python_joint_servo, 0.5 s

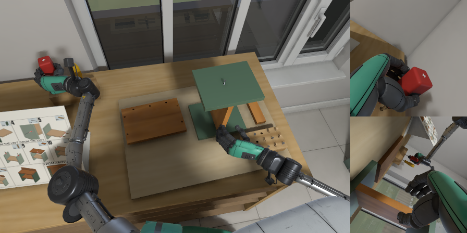R joints 43 51 -64 127 16 -18 -43, 467 23 143, 93 31 -20, -32 95 0, 45, tips 15 17 125, 21 77 126, 4 76 125, -12 77 122, -28 79 109. L joints 61 55 -50 56 -10 -66 168, 627 700 197, 80 54 -25, 56 -83 1, 37, tips 15 -19 124, 21 -71 125, 4 -71 125, -12 -72 121, -28 -69 109. Torso joints 279. Base. Camera 77 178 880, 50 4 -87, 10 -100 1
right.servo_j([0.754, 0.883, -1.112, 2.223, 0.285, -0.322, -0.758])
right.gripper.move(0.045)
right.move_thumb(0.015, 0.017, 0.125)
right.move_index(0.021, 0.077, 0.126)
right.move_middle(0.004, 0.076, 0.125)
right.move_ring(-0.012, 0.077, 0.122)
right.move_little(-0.028, 0.079, 0.109)
left.servo_j([1.072, 0.956, -0.869, 0.971, -0.169, -1.158, 2.927])
left.gripper.move(0.037)
left.move_thumb(0.015, -0.019, 0.124)
left.move_index(0.021, -0.071, 0.125)
left.move_middle(0.004, -0.071, 0.125)
left.move_ring(-0.012, -0.072, 0.121)
left.move_little(-0.028, -0.069, 0.109)
torso.move(0.279)
base.move(0.000, 0.000, 0.000)

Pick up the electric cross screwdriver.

right.servo_j([0.755, 0.885, -1.110, 2.227, 0.286, -0.324, -0.757])
right.move_little(-0.028, 0.078, 0.109)
left.servo_j([1.174, 1.010, -0.876, 1.053, -0.099, -1.216, 2.811])
left.gripper.move(0.022)
left.move_thumb(0.016, -0.034, 0.121)
left.move_index(0.021, -0.063, 0.124)
left.move_middle(0.004, -0.067, 0.124)
left.move_ring(-0.012, -0.070, 0.121)
left.move_little(-0.028, -0.068, 0.109)
torso.move(0.278)
